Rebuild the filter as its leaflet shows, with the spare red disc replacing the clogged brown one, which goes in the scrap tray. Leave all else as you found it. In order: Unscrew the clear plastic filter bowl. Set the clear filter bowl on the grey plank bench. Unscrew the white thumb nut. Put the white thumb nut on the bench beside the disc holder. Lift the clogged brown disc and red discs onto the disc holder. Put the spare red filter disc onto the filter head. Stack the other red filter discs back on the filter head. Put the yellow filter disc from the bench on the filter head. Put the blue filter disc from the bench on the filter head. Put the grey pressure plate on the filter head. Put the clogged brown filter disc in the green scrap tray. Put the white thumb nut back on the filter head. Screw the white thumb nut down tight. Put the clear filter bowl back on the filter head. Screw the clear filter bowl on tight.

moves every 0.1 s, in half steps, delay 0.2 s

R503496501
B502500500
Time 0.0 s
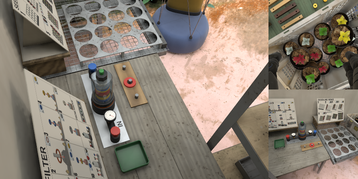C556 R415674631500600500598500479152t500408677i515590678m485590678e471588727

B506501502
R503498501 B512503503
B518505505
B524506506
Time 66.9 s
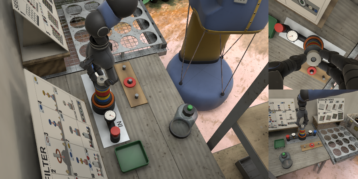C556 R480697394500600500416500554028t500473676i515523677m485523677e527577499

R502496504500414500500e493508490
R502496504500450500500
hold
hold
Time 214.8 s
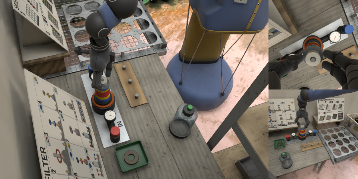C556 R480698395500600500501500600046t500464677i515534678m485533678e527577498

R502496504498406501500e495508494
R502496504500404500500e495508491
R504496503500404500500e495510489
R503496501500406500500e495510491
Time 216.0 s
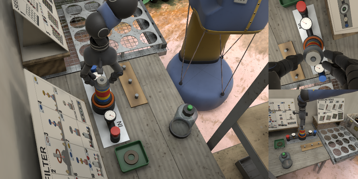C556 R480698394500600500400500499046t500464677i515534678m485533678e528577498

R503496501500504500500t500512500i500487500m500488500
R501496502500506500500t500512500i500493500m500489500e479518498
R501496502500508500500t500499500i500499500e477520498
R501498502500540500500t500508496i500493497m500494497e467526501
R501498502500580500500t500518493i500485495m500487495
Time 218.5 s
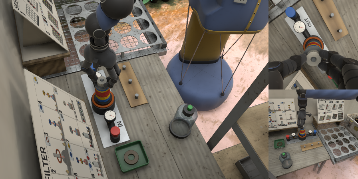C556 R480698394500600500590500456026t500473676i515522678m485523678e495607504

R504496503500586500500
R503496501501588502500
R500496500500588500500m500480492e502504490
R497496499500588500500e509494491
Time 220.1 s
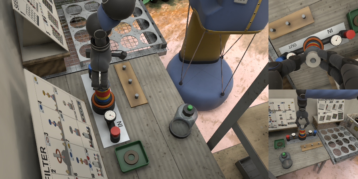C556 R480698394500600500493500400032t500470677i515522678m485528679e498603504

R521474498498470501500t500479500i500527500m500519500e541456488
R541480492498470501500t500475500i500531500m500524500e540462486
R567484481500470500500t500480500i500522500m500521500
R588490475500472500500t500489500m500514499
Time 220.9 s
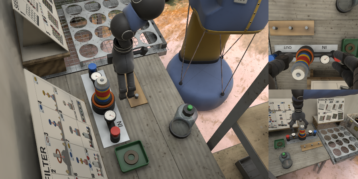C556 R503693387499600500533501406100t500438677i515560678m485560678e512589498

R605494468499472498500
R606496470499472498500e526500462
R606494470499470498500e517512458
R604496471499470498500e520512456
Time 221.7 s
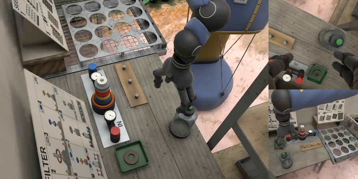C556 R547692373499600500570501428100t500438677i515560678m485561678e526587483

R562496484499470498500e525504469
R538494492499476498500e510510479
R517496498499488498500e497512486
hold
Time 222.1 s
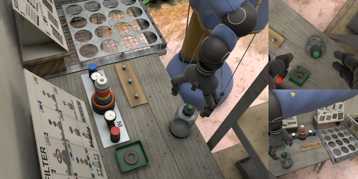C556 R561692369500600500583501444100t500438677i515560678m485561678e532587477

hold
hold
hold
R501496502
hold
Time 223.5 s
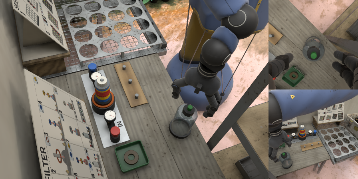C556 R562696369500600500590500456100t500438677i515560678m485561678e529590475

R502560504500466500500e477540481
R505546504500466500500e472542481
R502532504500470500500e479534486
R501514502498480501500
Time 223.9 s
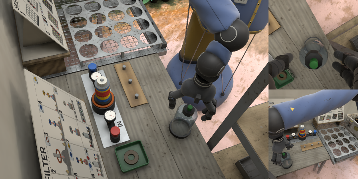C556 R562709369500600501598500480100t500438677i515560678m485561678e524598471

hold
hold
hold
R503498501500498500500t500506500i500496500m500496500
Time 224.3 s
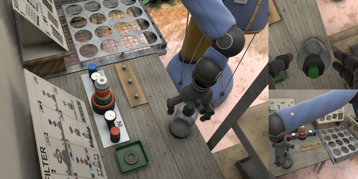C556 R561712369499600500600501493100t500438677i515560678m485561678e523600471

Rt500514500i500488500m500488500
R502498504500498500500t500512500i500488500m500488500
Ri500488500m500488500
Rt500496500i500498500m500498500
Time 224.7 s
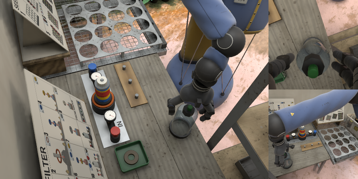C556 R562713369500600500600500494084t500447677i515553678m485554678e523600471

R503494501500498500500t500501500i500496500m500495500
R503484501500486500500t500509499i500493499m500492499
R501466502500474500500t500513499i500489499m500489499
R500438504500466500500
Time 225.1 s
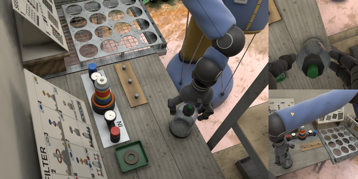C556 R562712369500600500600500496078t500448677i515548678m485548678e524599471

R498412505500466500500t500515498i500486499m500485499
R488398508500466500500
R478398509500466500500i500487498
R463402512500466500500t500516498m500487498
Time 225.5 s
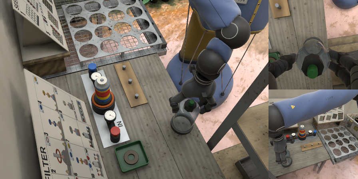C556 R561699370500600500598500519075t500449677i515546678m485547678e529590477

R450408517500466500500e519462528
R439418522501468502500e510472529
R428428526501468502500e505478527
R420438528501466502500e502484526
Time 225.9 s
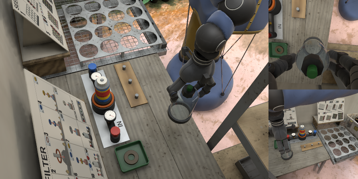C556 R552679372501600500590499544075t500448677i515545678m485546678e532581485

R414448529501466502500e498488523
R410458530501466502500
R408466531499468503500
R406472532499468503500
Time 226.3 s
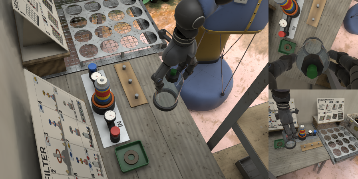C556 R534667378501600500576499564075t500448677i515545678m485546678e531578492

R403478534501466502500
R403484534501466502500e496500505
R402488532501466502500
R402492532499468503500
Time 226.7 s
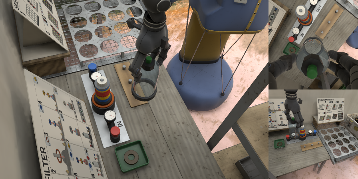C556 R513662384501600500558499581075t500448677i515545678m485546678e530575498

R405494533499468503500
R407496534501466502500
R414496530501466502500e495510489
R439496522499466503500e490512489
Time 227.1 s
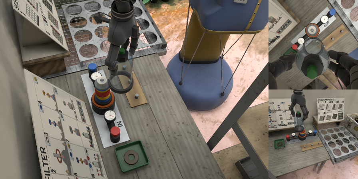C556 R492661391501600500537500593075t500448677i515545678m485546678e529575500

R461498516499470503500e493510490
R484496508499482503500e498506487
Re498506487
R504494503501498502500
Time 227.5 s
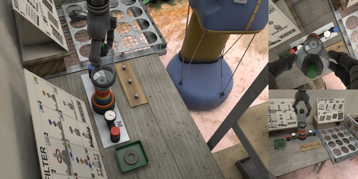C556 R480662395501600500514500599075t500448677i515545678m485546678e528576500

hold
hold
hold
hold
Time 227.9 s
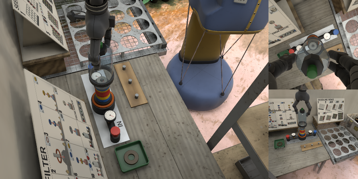C556 R480661395500600500513500599075t500448677i515545678m485546678e529575499

R504512503500486500500
R504530500500472500500
R503548501498464501500
R504560503498464501500e454530508
R505564504499464498500e444540504
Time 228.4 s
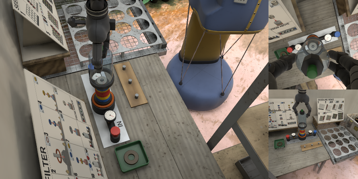C556 R480668394500600500496500600075t500448677i515545678m485546678e527576500

R502566504499464498500e453538500
R503566501498464501500e472526499
R504562503498464501500e482518496
R504554503498464501500e485516492
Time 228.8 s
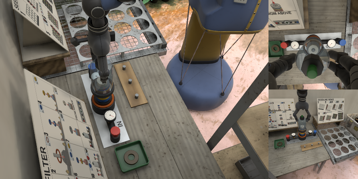C556 R480683394500600500470500595075t500448677i515545678m485546678e518582502

R504546503499464498500
R502532504500464500500
R502516504498474501500
R502502504498524501500
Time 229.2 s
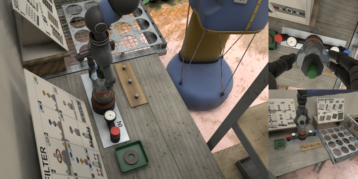C556 R480694394500600501445499584075t500448677i515545678m485546678e517584501

R504500503500576500500
R504500503500602500500
R504500503500608500500
R504500503500610500500
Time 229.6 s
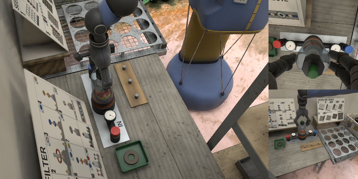C556 R479694394500600500483500598075t500449677i515546678m485547678e512587503

R503500501502610499500
R503500501502608499500
R503500501500606500500
R503500501500606500500
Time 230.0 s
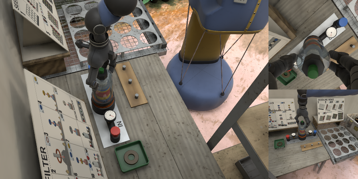C556 R480694395500600500557500582074t500450677i515546678m485547678e505594504

R501500502502604499500
R501500502502604499500
R503500501500604500500e475536490
R501500502500604500500
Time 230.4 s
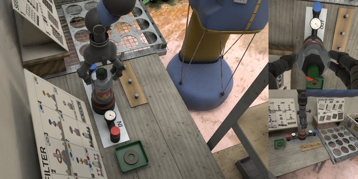C556 R480695395500600500598500521074t500450677i515546678m485547678e500600504

R501500502502604499500
R501500502502604499500
R501500502500602500500e489520492
R502500504500600500500e495512494
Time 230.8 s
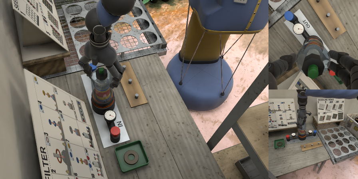C556 R480695395500600500586500448074t500450677i515546678m485547678e496605504

R500500504500600500500e498506492
R500500504500600500500e498506492
R502500504500600500500e497508495
R502500504500600500500e498508492
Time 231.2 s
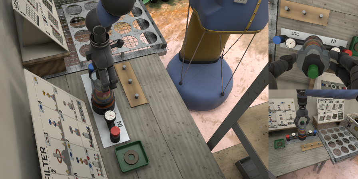C556 R480695394500600500530500405074t500450677i515546678m485547678e496606504

R502500504500600500500e498506492
R502500504500600500500e497506495
R501500506500598500500e497508495
R501500506500598500500e497508495
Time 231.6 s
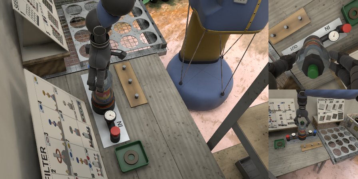C556 R480695394500600500460500408074t500450677i515546678m485547678e496606504

R503500505500574500500
R503500505500538500500
hold
hold
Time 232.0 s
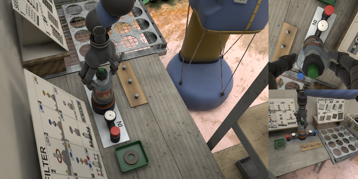C556 R480695394500600500420500439074t500450677i515546678m485547678e495606504

Rt500514498
R503500505500498500500t500506500i500494500m500493500e505498493
R503500505500496500500t500499500i500500501m500500501e512488494
R503500505500488500500t500499500i500502500m500502500e514484493
R503500505500476500500t500497500i500502500m500502500
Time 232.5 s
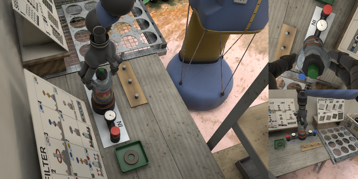C556 R480695394500600500421500439075t500449677i515547678m485548678e497604504

R502500504500446500500t500496500i500503499m500503499e503500492
R502498504499416498500t500494500i500507500m500506500
R504496503499402498500t500496500
R504494503500400500500t500498500i500504500
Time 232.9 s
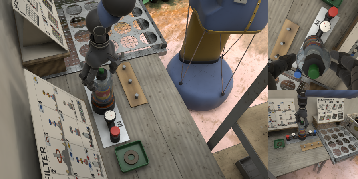C556 R480696395500600500442500419083t500446677i515551678m485551678e498602504

R501494502500398500500i500501500m500501500
R501494502500396500500
R501496502500394500500
R501496502498394501500
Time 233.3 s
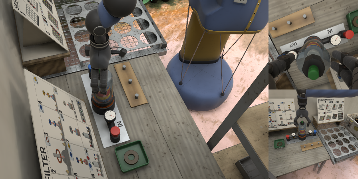C556 R480695394500600500513500401090t500443677i515556678m485555678e503596504

R502496504498394501500e531472491
R502496504498394501500
R504496503500394500500
R503496501500392500500
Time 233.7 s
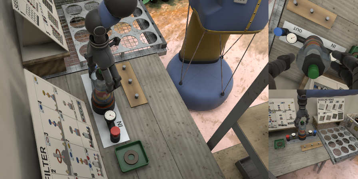C556 R480695395500600500579500439090t500443677i515556678m485555678e510589503

R503496501498390501500
R502496504497390499500
R502494504499390498500
R501494502498388501500
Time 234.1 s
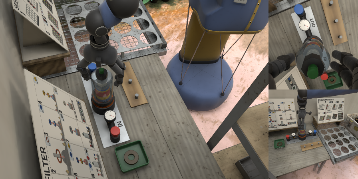C556 R480695394500600500599500514090t500443677i515556678m485555678e519582502

R503496501498390501500
R502496504498398501500e522490486
R502496504499402498500e504500491
R502496504499404498500e494506492
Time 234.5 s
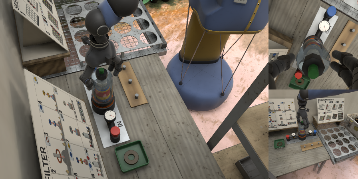C556 R480695394500600500558500581090t500443677i515556678m485555678e527577499

R501496502498404501500e492508493
R503496501498404501500e495510494
R504496503500404500500e495508491
R504496503500404500500e495508489
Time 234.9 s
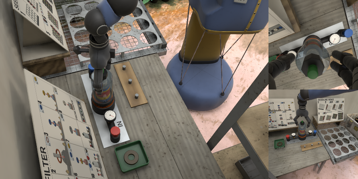C556 R480695395500600500491500600090t500443677i515556678m485555678e527576499

R503496501500404500500e494508492
R501496502500414500500e494510492
R501496502500448500500
hold
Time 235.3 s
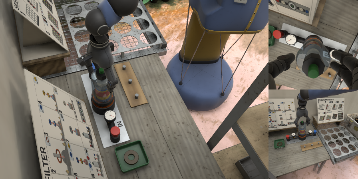C556 R480695394500600500428500570090t500443677i515556678m485555678e527577499

R504496503500498500500
hold
Rt500505500i500495500m500495500
R501496502498502501500t500512500i500488500m500488500
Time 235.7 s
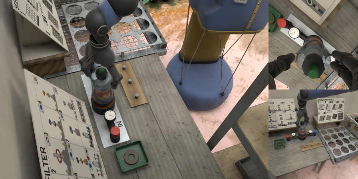C556 R480695395500600501419500558090t500443677i515556678m485555678e528576499

R501496502498504501500t500506500i500495500m500495500e479518498
R502496504500506500500t500504500i500498500m500498500e474520498
R502496504500516500500t500509499i500495499m500496499e473522496
R501496502500552500500t500515498i500490499m500490499
R501496502500586500500
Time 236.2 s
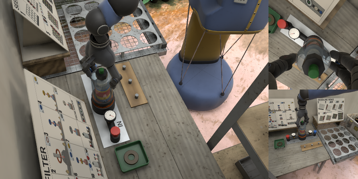C556 R480695395500600500421500561078t500448677i515550678m485549678e524578501

R501496502500604500500t500517498i500487499m500488499
R502496504500606500500t500517498
R502496504500606500500
R502496504500606500500
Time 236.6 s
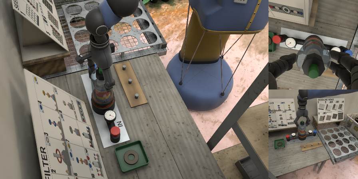C556 R480695394500600500471500596075t500450677i515548678m485547678e515584503

R502496504502608499500
R502496504502606499500
R502496504500596500500
R502496504501588502500e481526489
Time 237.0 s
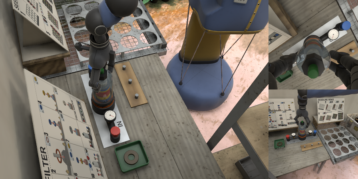C556 R480695394500600500548500588075t500449677i515548678m485547678e508591504

R502496504502590499500
R502496504502600499500
R502496504500604500500
R502496504501602502500
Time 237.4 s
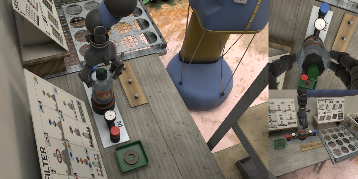C556 R480695394500600500593500538075t500450677i515548678m485547678e503597504

R503496505502600499500
R505496504502602499500
R504496503500602500500
R505496504500600500500
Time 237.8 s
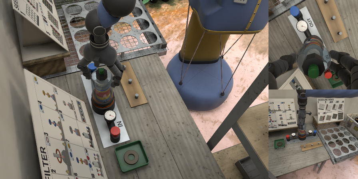C556 R480695394500600500593500464075t500450677i515548678m485547678e498602504

R504496503500600500500
R504496503502600499500e495516487
R504496503502596499500e501508488
R504496503500596500500e502504490
